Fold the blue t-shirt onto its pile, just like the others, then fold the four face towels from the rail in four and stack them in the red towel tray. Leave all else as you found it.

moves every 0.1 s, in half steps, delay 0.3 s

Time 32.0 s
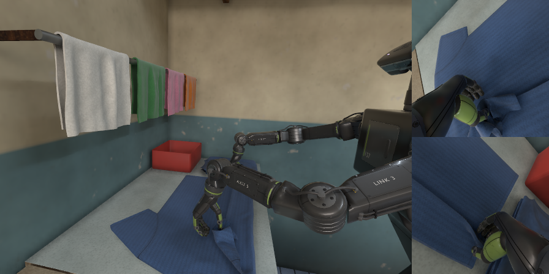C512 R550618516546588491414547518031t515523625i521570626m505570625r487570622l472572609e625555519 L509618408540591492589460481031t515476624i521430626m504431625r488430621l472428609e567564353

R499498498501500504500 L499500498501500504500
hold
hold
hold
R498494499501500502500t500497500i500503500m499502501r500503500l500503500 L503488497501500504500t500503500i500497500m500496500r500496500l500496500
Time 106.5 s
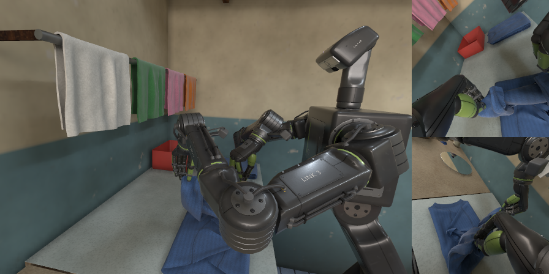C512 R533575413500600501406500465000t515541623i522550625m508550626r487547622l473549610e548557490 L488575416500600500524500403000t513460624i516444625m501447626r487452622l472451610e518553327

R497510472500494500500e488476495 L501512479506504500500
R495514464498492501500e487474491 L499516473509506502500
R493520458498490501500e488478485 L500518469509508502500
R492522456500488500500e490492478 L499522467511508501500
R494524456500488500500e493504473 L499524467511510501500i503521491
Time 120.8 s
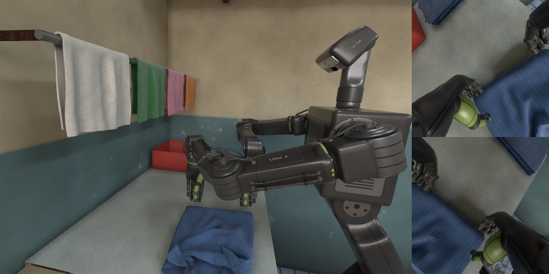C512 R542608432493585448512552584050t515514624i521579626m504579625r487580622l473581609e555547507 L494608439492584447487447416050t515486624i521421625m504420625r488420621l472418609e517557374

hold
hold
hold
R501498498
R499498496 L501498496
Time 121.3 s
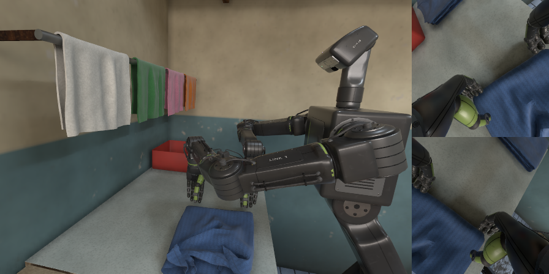C512 R542609432492585448513553584050t515514624i521579626m504579625r487580622l473581609e555548507 L494609439492585447487447416050t515486624i521421625m504420625r488420621l472418609e517557374

hold
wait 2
R502500501 L503498503
R503502503 L504502507
R505504505 L505504511
R506508507 L506508513
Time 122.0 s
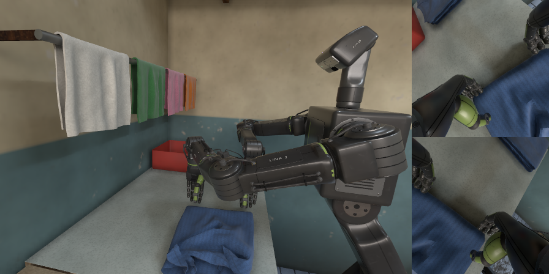C512 R541609432492585448513553584050t515514624i521579626m504579625r487580622l473581609e555548507 L494609439492585447487447416050t515486624i521421625m504420625r488420621l472418609e517557374

R504512507498502501500 L506510513502500499500
R502514508 L505514511
R503516505 L503516505
R502516501 L502516501
R501516498 L502516501
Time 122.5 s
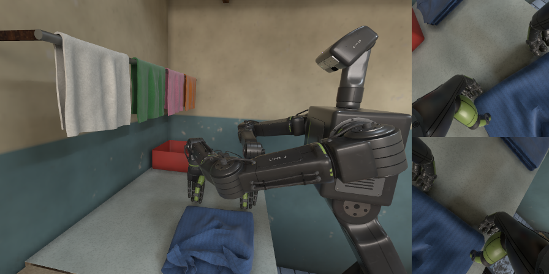C512 R542612434491584447514554583050t515514624i521579626m504579625r487580622l473581609e557549509 L495612443492585448487447416050t515486624i521421625m504420625r488420621l472418609e518558378

R501516498 L502516499
R502514499 L501512498
R502510499 L501508498
L502504499
hold
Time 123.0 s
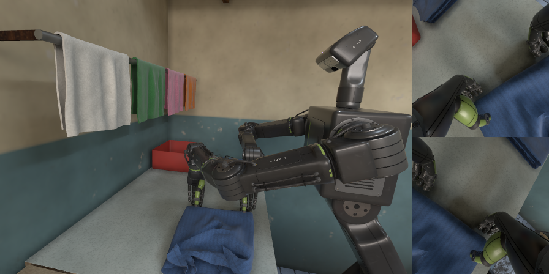C512 R542617434491584447514554583050t515514624i521579626m504579625r487580622l473581609e558552509 L495617443492585448487447416050t515486624i521421625m504420625r488420621l472418609e519560379

hold
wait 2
L503500495
R501500498
L501502496
R501498498 L501502496
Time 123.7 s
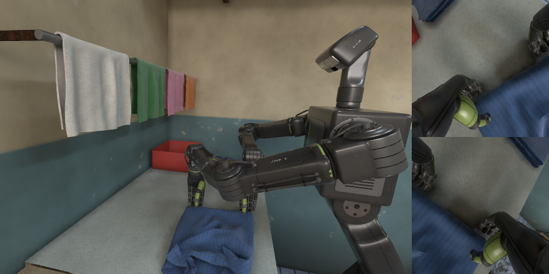C512 R542617434491584447514554583050t515514624i521579626m504579625r487580622l473581609e558552509 L495618443492585448487447416050t515486624i521421625m504420625r488420621l472418609e520561379

L501502496
R501498498 L501500496
R501500498 L501500496
L503502495
hold
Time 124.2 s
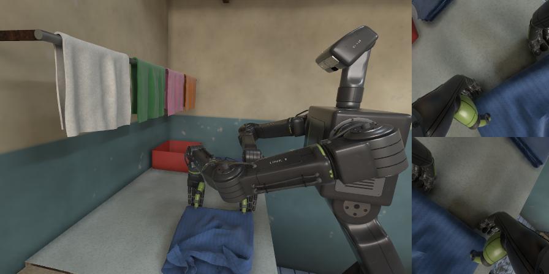C512 R542617434491584447514554583050t515514624i521579626m504579625r487580622l473581609e558552509 L495619443492585448487447416050t515486624i521421625m504420625r488420621l472418609e520561378

L501500496
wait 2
R501502496
R500504494502498501500 L501498496
R500504492 L500498494498500501500
R500502492 L500498494i500499500
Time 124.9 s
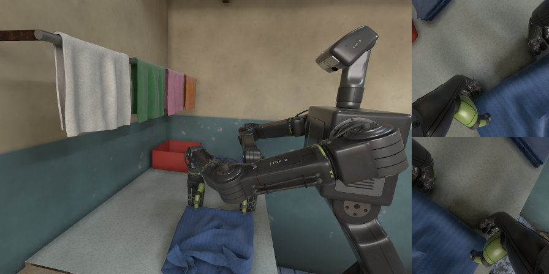C512 R542618434491584447514554583050t515514624i521579626m504579625r487580622l473581609e558553509 L495619442492585448487447416050t515486624i521421625m504420625r488420621l472418609e520562378

R500500492 L500498494
R500498492 L500498492
R500498492 L499498490i499499500
R499498490 L499498488
R499498488 L501500487
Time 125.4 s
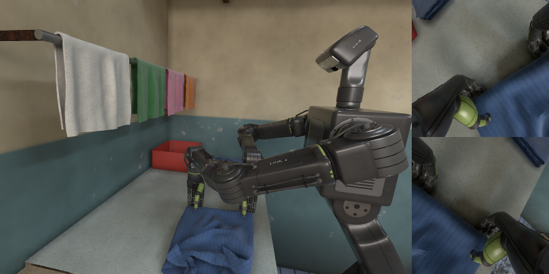C512 R542619433491585448513553584050t515514624i521579626m504579625r487580622l473581609e557553507 L495619441492585447487447416050t515486624i521421625m504420625r488420621l472418609e519562377

R501498487 L501500489i500499500
L500498492
hold
hold
Li501500500
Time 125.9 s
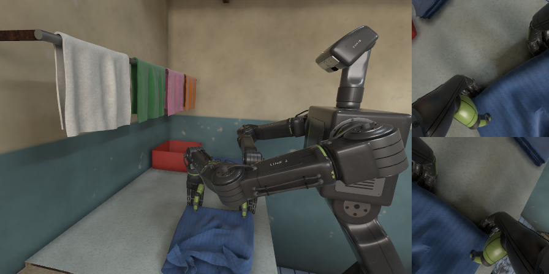C512 R541619430491585448513553584050t515514624i521579626m504579625r487580622l473581609e555554505 L494619439492585448487447416051t515486624i520420625m504420625r488420621l472418609e519562375

Rt500506500i500495500m500495500r500495500l500495500 L501500498t500495500i501504500m500505500r500505500l500505500
R501500498 Li500505500
R501502498i500494500m500495500r500495500l500495500 L501500498t500495500i500505500m500505500r500505500l500505500
R501502498t500504500i500494500m500495500r500495500l500495500 L502500499t500496500i500505500m500505500r500504500l500505500
R502502499t500504500i500494500m500495500r500495500l500495500 L504502499t500496500i500505500m500505500r500504500l500505500
R502502499i500494500m500495500r500495500l500495500 Li500505500m500505500r500504500l500505500
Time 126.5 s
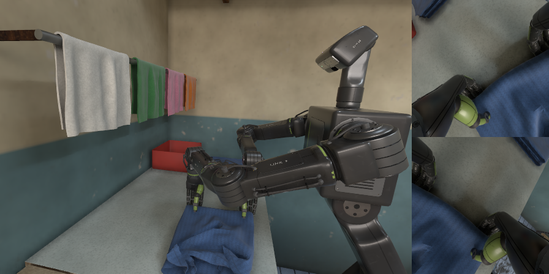C512 R541619430491585448513553584040t515520624i521574626m504574625r487575622l473576609e555554505 L494619439492585447487447416042t515481624i521425625m504425625r488425621l472423609e519562375

Rt500504500i500494500m500495500r500495500l500495500 L501500498t500496500i500505500m500505500r500504500l500505500
R501502498499500498500t500504500i500494500m500495500r500495500l500495500 L501500498t500496500i500505500m500505500r500504500l500505500
Rt500504500i500494500m500495500r500495500l500495500 L501502498t500496500i500505500m500505500r500504500l500505500
R501502498t500505500i500493500m500495500r500495500l500495500 Lt500496500i500505500m500505500r500504500l500505500
Rt500505500i500493500m500495500r500495500l500495500 L501500498t500495500i500505500m500505500r500504500l500505500
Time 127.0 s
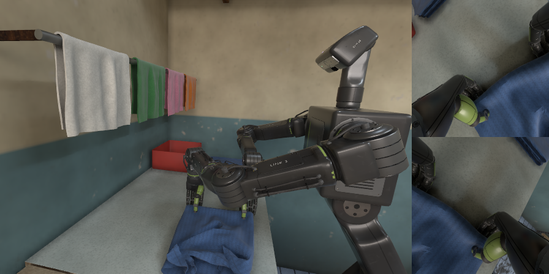C512 R541620430492585448513553584026t515525624i521565626m504567625r487567622l472568609e556555505 L494620439492585447487447416029t515476624i521432625m504433625r488431621l472432609e519562375

R501502498t500505500i500492499m500495500r500495500l500495500 L501500498t500495500i500505500m500506500r500504500l501505500
Rt500506500i500492499m500495500r500495500l500495500 L501502498t500495500i500505500m500506500r500504500l501505500
R501502498t500506500i500492499m500495500r500495500l500495500 Lt500495500i500506500m500506500r500504500l500505500
R502502499t500507499i500493499m500494499r500494500l500495500 L501502498t500494500i500506500m500506500r500504500l500505500
R502502499t500508499i499492498m500494499r500494500l500495500 Lt500493499i500507499m500506499r500504500l500505500
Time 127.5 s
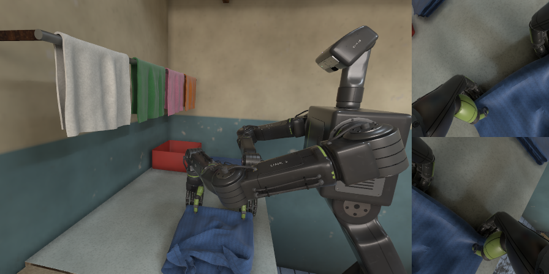C512 R541621430492585448513553584013t515529625i521556626m504559626r487559622l472560609e556555505 L494621439492585447487447416016t515471625i521439626m504441626r488437621l473439609e519563375

R501502498t500504499m500494500r500494500l500495500 L503502497t500496499i500508499m500507499r500504500l500505500
R501502498i499497499m500495500r500494500l501495500 Li500507499m500507499r500504500l500505500
R501502498m500494500r500494499l501495500 L501502498i500507499m500506499r500504500l500505500
R501502498t500507498i500497499m500499499 Li499507498m500505499r500504500
Rt501521494i499490496m500496497 Lt501481495i499508497m501505498r500508500
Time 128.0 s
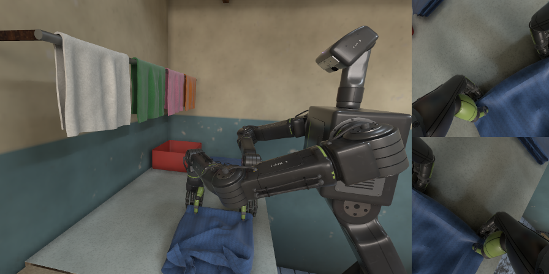C512 R541621430492585447513553584008t515529626i521552626m504552626r487551622l472552609e556555505 L494621439492585447487447416009t515471625i522447626m504448626r488444621l472447609e519563375

Rt503534487i498483493m501493495 Lt503466488i498515493m501508495
Rt504542480i498478489m501489494 Lt505457480i498519490m501510493
Rt504540481r501499500 Lm501511494
Lt504460481
Rt504540481
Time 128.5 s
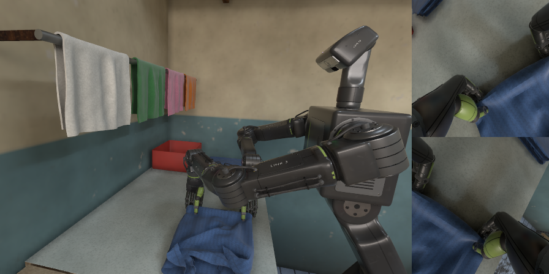C512 R541622430492585447513553584004t515532625i518552626m505551625r487548622l473549609e556555505 L494621439492584447487446417003t515469625i522451625m504450625r488452622l472451609e519563375

Ri499478490
R502500499 L501500498i499520490
R501492498i498477489 L501492496502502499500
R501484496504502499500m500488494 L498484494504502499500
R500472494506502498500i498477489 L498472492504502499500
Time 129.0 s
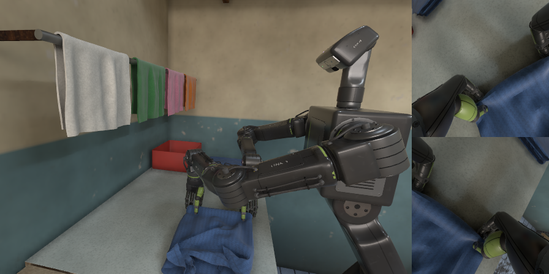C512 R541621430492585447513553584004t516533625i520552626m505551626r487549623l473549609e556555505 L494621439492584447487446417003t515468625i520450625m508450626r487452622l472451609e519563375

R500462492t504540480 L498460492506502498500
R502454491506502500500t504541480i497477489 L498452492506502500500
R502450493508502500500 L498448492508500500500
R501446496510500497500 L498446492510498497500
R499446498512498497500i497476488 L498448494512498497500
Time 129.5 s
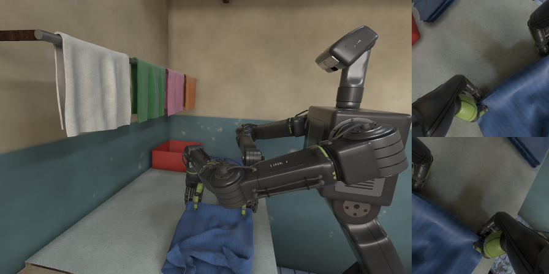C512 R541614429492587451515550585003t516533625i521552626m501550625r487549623l473549609e553551503 L493614437491587451485450415003t515468625i520450625m508450626r487452622l472451609e517561371

R499448498512496499500e477450477 L498448494512496499500
R500450500514496498500e476430480 L498448494512496499500
R501448502514494498500e480426479 L498448494514494498500e492486477
R501448502514492498500e486428477 L500450494516492498500e493486475
R500450506516488498500e490426480 L499450496516488498500
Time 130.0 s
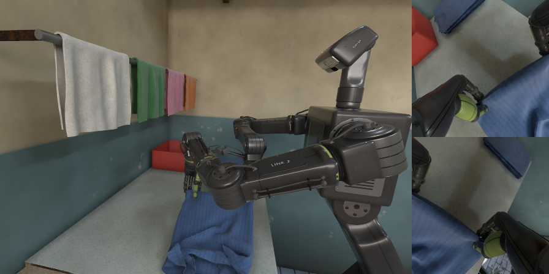C512 R541600429494592461513540591003t516533625i522552626m501551626r487549623l473549609e547539497 L493600436494592460487460409003t515468625i520450625m508450626r487452622l472451609e515558365

R499454511516486498500e496426476 L500452494514486498500
R500452515516484500500e500438485 L498452494515484500500
R500452516516484500500e505440486 L498452494516484500500
R501454520516484500500m504488494e510434489 L500454494516484500500
R502456524516484500500e514434492 L500456494516484500500
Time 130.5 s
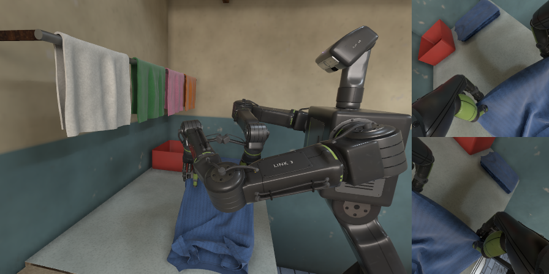C512 R540586433499597476501524597003t517534625i522553626m501551626r487549623l473549609e545519492 L492586435499597475498475403003t515467625i520450625m508450626r487452622l472451609e514555357

R502458524516486500500e517436493 L501460496515486500500
R500464523515488500500e515452496 L501466496513488501500
R501472518510490499500e515466500 L501472496510490499500
R502480516508494500500e512472499 L501480498508494500500
Re506484500 L502488499
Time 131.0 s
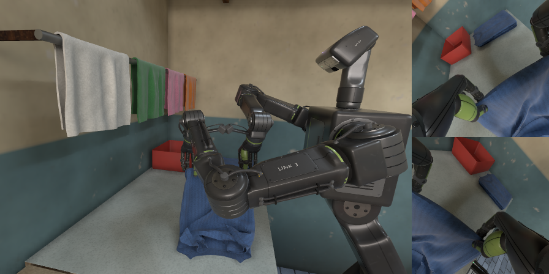C512 R540576439501599489489511599003t519534625i522553626m509551626r487549623l473549609e549503489 L492576434501599488510488401003t515467625i520450625m508450626r487452622l472451609e513555351

L502494499500498500500
R502498499
L502498501500500500500
hold
hold
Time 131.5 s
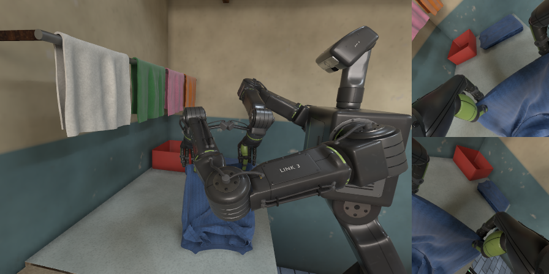C512 R540574441502600492487508599003t519534625i522553626m509551626r487549623l473549609e550499489 L492574434502600492514492401003t515467625i520450625m508449626r487452622l472451609e513555349

R504498501500498500500
L502498501
hold
R502498501
hold
hold
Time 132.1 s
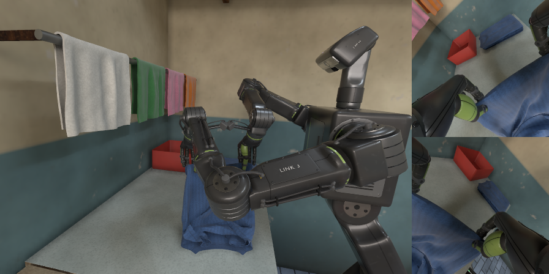C512 R540574441502600492486508599003t519534625i522553626m509551626r487549623l473549609e550499489 L492574435502600492514492401003t515467625i520450625m508449626r487452622l472451609e513555350

R502490508502496501500 L504490499502496501500
R502482514505492503500 L503482497505492503500
R499474521507488504500e520468507 L502472493509486504500
R497466528510484506500i496475488e532448504 L504466493512482505500
R495460535514480505500e539444506 L504460493512480505500
R491458536514478505500e537458515 L504458491512478505500
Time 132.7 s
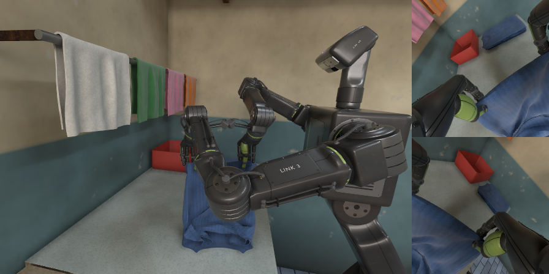C512 R539571444500600495480505598003t519534625i522553626m509551626r487549623l473549609e553495490 L492571434500600496519496402003t515467625i520450625m508449626r487452622l472451609e514555348

R489458536514478507500 L504458491514476507500
R485458537514478507500 L502458493514476507500
R483460536514476507500 L502460493514478507500
R482460534516476506500 L502460493514478507500
R481462530517478508500 L502462493514476507500
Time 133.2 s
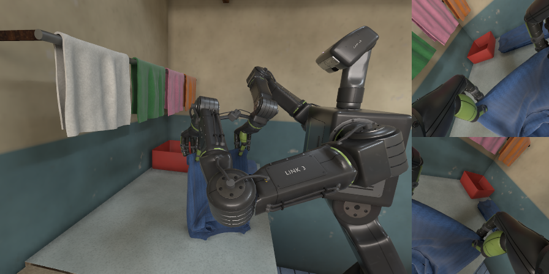C512 R536560454495600507461491592003t520535625i522553627m509551626r487548622l473549609e562485495 L492560432495600508539510409003t514467624i520450625m508449627r487451622l472451609e514554342

R479462528515478508500 L502462493514476507500
R476462527514478507500 L502462493512478507500
R476464525515478508500 L503462495512478507500
R474466526513478511500 L503466497511478511500
R469466525512478513500 L503466497512478513500
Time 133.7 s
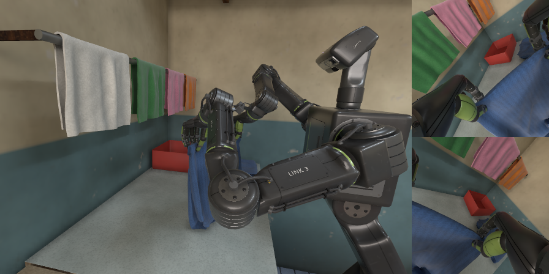C512 R529550463486597519443476579002t520535625i522553627m509551626r487548622l473549609e570482502 L492550431485597519557524421003t514467624i520449625m508449627r487451622l472451609e514552340

R464466526510478516500 L503468497510478514500
R462468527510478516500 L503468495510478514500
R459468525512480513500e526504528 L503468497510478514500
R457468524512480513500e525506524 L501468498512478513500
R454468523510478516500e524512527 L501470498512478513500
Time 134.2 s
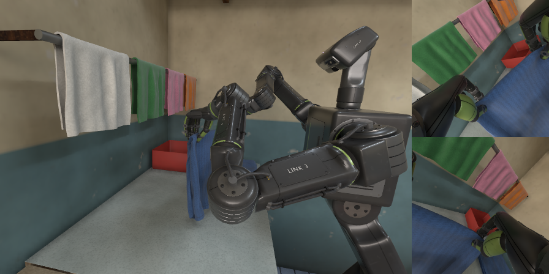C512 R518541470470592525432461562002t521535625i522554627m509551626r487548622l473549609e578482510 L492541430470592525568539438003t513467624i520449626m509449627r487451622l472451609e513550341

R454470523510478516500e522516529 L503472497510478514500
R454472521510478516500e517516526 L503470497510478514500
R453472519510478516500 L503472497510478514500
R454472514508478514500 L504474499508478514500
R456474512506476515500 L506474500506476515500
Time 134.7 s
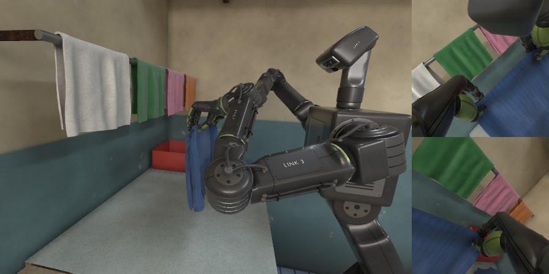C512 R505533476453585526427447543002t521535625i522554627m509551627r487548622l473549609e584485517 L491533430453584526573554458003t513466624i520449626m509449627r487451622l472451609e512548346

R453474510504476515500 L506472500504476514500
R455474508504476515500 L506474500504476514500
R458476505504478514500 L504478501504478514500
R461480502503482512500 L504480501503480512500e497474526
R469484500503486510500 L506484500502484508500e496466518
